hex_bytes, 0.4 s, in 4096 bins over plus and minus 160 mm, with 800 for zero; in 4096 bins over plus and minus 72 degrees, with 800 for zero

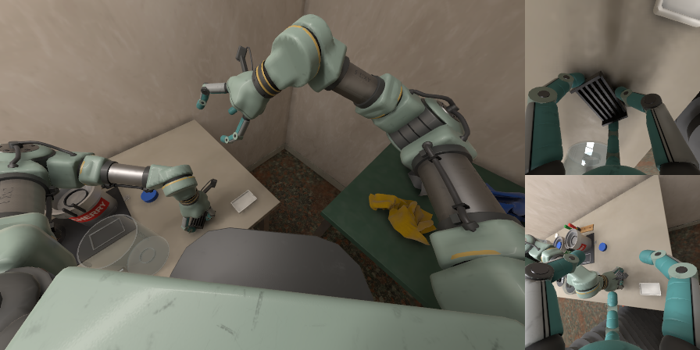R -105 271 373, -71 67 23, 70 72 4, 87, tips 0 -52 146, 45 26 146, -45 26 146. L -216 608 252, 0 100 0, 100 0 -9, 64, tips 0 13 148, 48 -25 147, -46 -25 147. Base. Camera 1444, 0 81 59, 100 0 0

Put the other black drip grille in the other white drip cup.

8008008008008008006148008008008008008008008008007E97FA71780D7D57CAA81800800800800800800800800800800800800
